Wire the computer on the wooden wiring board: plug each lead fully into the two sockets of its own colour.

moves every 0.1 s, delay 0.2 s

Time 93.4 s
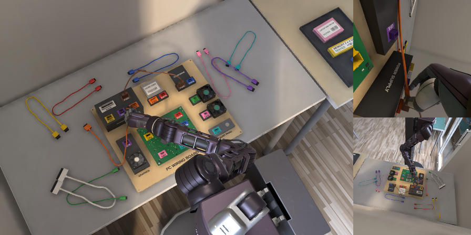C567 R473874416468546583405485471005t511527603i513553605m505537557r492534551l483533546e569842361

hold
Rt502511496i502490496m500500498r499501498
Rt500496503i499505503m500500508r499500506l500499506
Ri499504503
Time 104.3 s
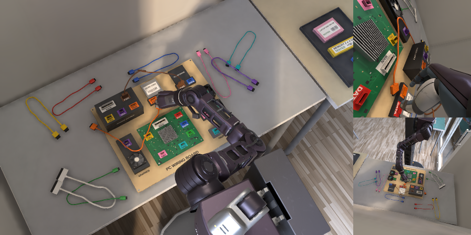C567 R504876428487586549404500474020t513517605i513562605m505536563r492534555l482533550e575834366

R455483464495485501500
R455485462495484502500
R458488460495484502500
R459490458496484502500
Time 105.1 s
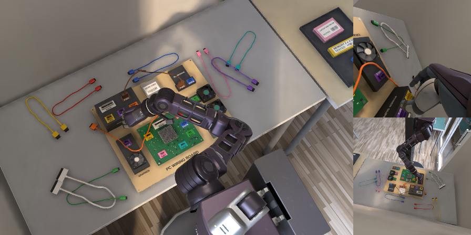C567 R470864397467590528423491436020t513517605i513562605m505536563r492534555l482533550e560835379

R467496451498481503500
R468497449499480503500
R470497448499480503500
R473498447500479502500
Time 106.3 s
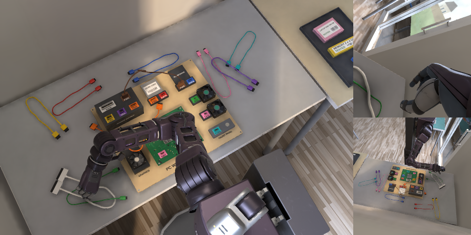C567 R439861332450586488509491401020t513517605i513562605m505536563r492534555l482533550e513837385

R507500474510473503500e462472506
R509499483511473502500e465470506
R511499491512473501500e467464507
R512499503513474501500e472459508
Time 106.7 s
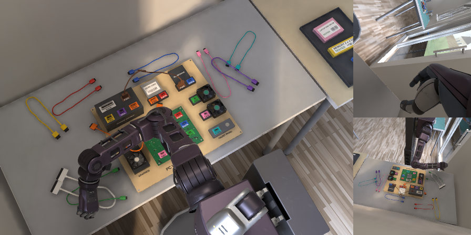C567 R440861319453586480543503410020t513517605i513562605m505536563r492534555l482533550e500830387

R513499514515475500500e478457509
R514499526517477499500e484456509
R515499538518478498500e491455510
R515499548518481497500e499457511
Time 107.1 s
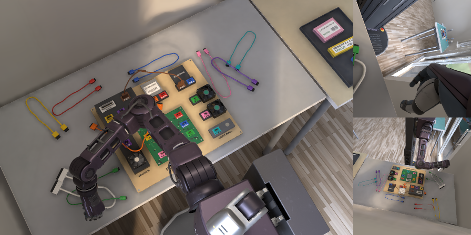C567 R445861320459589481573520434020t513517605i513562605m505536563r492534555l482533550e488814390

R514499554518483496500
R514500556517486495500
R514499556516489495500
R515499556514492494500
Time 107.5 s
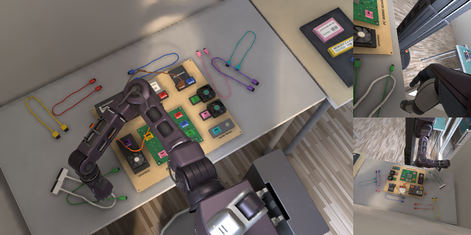C567 R452861342467594496590530467020t513517605i513562605m505536563r492534555l482533550e487791395

R515499555514494494500
R517500555513495494500
R520501554512496494500
R522501554511498493500
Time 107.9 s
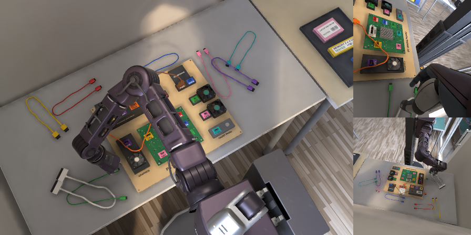C567 R457861364473596509594528482020t513517605i513562605m505536563r492534555l482533550e488776395

R525502552511499493500
R528503550510500492500
R531505549509501492500
R533507547509502492500
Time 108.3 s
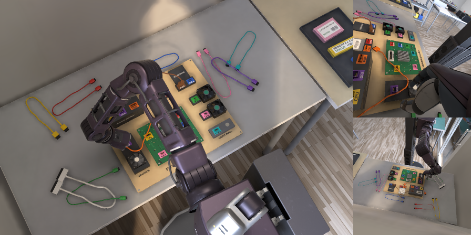C567 R468862389483595525597520490020t513517605i513562605m505536563r492534555l482533550e490764393

R535509544508502492500
R538512540507503491500
R541516537506504491500
R539521531505504493500
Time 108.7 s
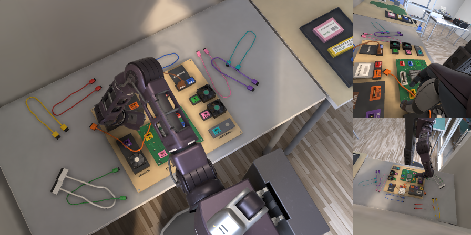C567 R482865410494593536599510489020t513517605i513562605m505536563r492534555l482533550e490765393

R535526525504504494500
R523528514502502496500
R510528505501501498500
R502520499
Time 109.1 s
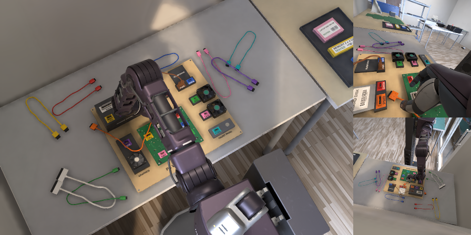C567 R496873422505591541599502485020t513517605i513562605m505536563r492534555l482533550e490772395

R500509498
hold
hold
R499500499
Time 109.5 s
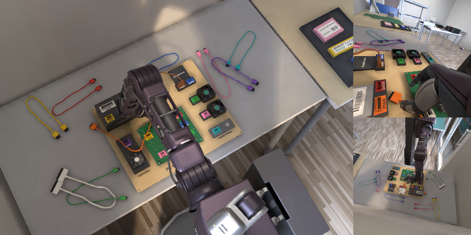C567 R499882423507591542599500484020t513517605i513562605m505536563r492534555l482533550e490780397

R500504504
R501509509
R503516512
R503520512501500500500
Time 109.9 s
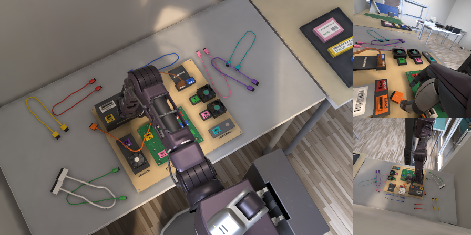C567 R499884425507590542599500484020t513517605i513562605m505536563r492534555l482533550e491783397

R502519507
R500514502
R500507499
hold
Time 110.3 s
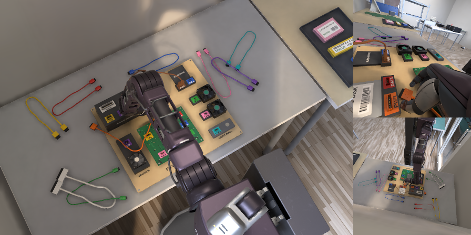C567 R500891429507590542599500483019t513517605i513562605m505536563r492534555l482533550e491790397

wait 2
Rt500506500i500495500
hold
Rt500506500i500495500
Rt500505500i500495500
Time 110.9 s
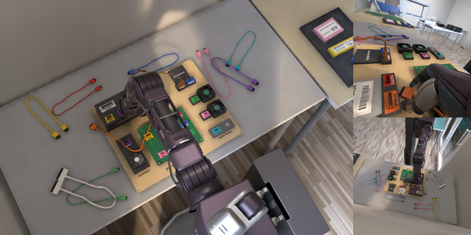C567 R500892429507590543599500484018t513518605i513561605m505536563r492534555l482533550e492792397

Rt500505500i500495500
Rt500505499i500495499m500500499
Rt501513496i502488496m500500498r500500498l500500498
Rt501520492i503481492m500500497l501500498
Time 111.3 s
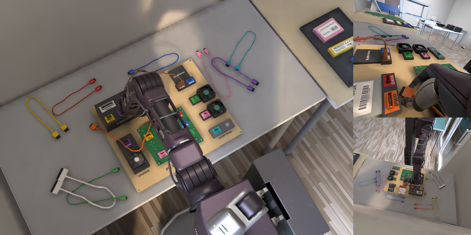C567 R500892429507590543599500484011t513523605i513556606m506536563r492534555l482533550e492792397

R500498499t501518494i502483494r500500497
R500495499t500511497i501490497m500500497l501501498
R500491499t500508498i501492498r500500498
R500487499m500500497r500500498l500500498
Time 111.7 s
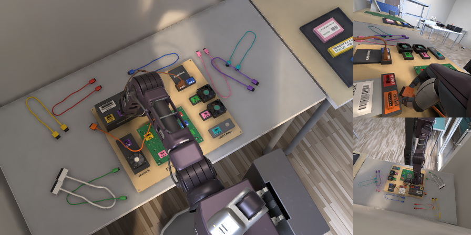C567 R500892429507590543599500484009t513524604i513555605m506537560r492534553l482533548e492792397

R500487499r500500498l500500498
R500492499t501509498m500500497r500500498
hold
Rm500500498r500501498l500501498
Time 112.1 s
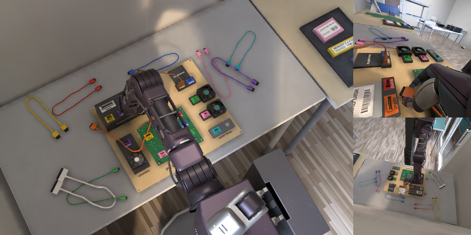C567 R500887429507590543599500484010t512523604i513555605m506537557r492534551l482533545e491787397

hold
R500492498m500501498r500501498
R500479498
R500466499502503504500
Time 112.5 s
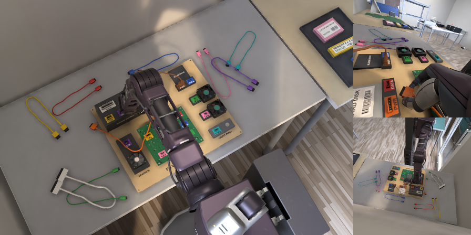C567 R500887429507590543599500484010t513523605i512555605m506537554r492535548l482534543e491787397

R500457499504508512500
R499459498506512518500
R498468497506514522500t501510497i502491498r500501499
R497479497505515523500t501509497i502492498
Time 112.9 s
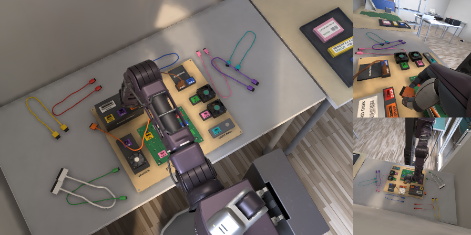C567 R499870429498588547595516475011t513523605i512555605m506538553r492535548l482534543e490767394

R496487497504514523500l500501500
R495492497503513524500
R494496496502513524500t501508498
R494498496501513524500
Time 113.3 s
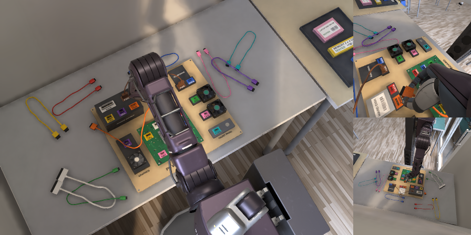C567 R497864429479581555578548459010t513524604i514556605m506538553r492536547l482535543e495755392

R493499496500512525500
R492501496499511525500
R492501496499511525500
R491501496498512525500
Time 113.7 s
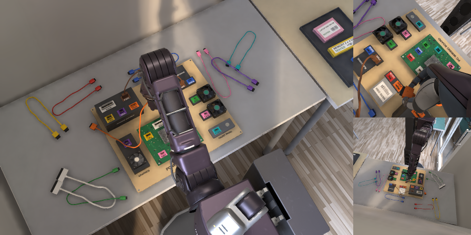C567 R494863428464572560552568448010t513524604i514556605m506538553r492536547l482535543e500752393

R491500495496511525500
R490501495495511525500e552513515
R490501495494511524500
R489501495493511524500
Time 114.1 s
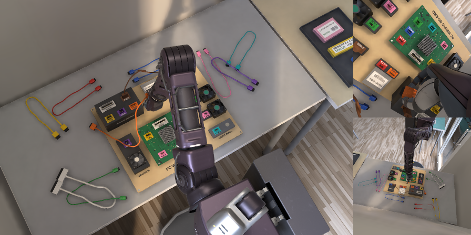C567 R489863427450557565510578439010t513524604i514556605m506538553r492536547l482535543e519755399

R488500495492512524500
R488500495491512523500
R489501495489512522500
R489501495488512522500e530528500
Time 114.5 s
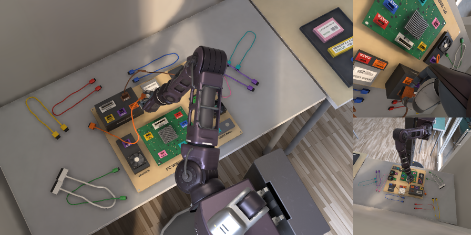C567 R485863426443546568473568432010t513524604i514556605m506538553r492536547l482535543e539764401

R489500495488513521500e509522502
R487500495487514520500
R488500496486515518500
R490499496485516517500e508519500
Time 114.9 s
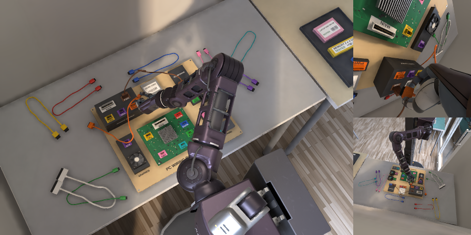C567 R481863425443542571446546429010t513524604i514556605m506538553r492536547l482535543e547772402

R491498496485516516500e501514501
R492500496485516515500e500514501
R493502497486516513500t502508498e506518499
R496507498489513508500
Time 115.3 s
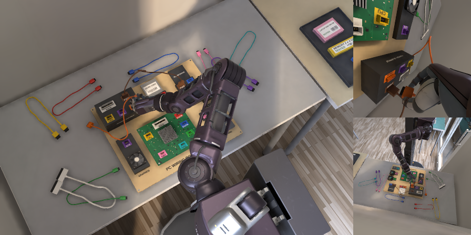C567 R477863424450545574421511440010t513524604i514556605m506538553r492536547l482535543e550782402

R498516498494507504500
R499517498
R499509499
hold
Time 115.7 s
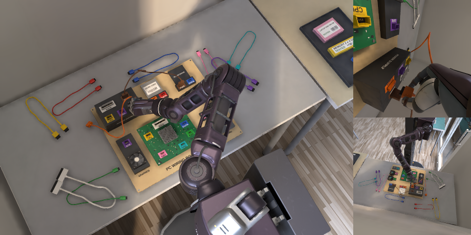C567 R476869423455549575414499450010t514524604i514556605m506538553r492536547l482535543e551789402

hold
hold
hold
hold
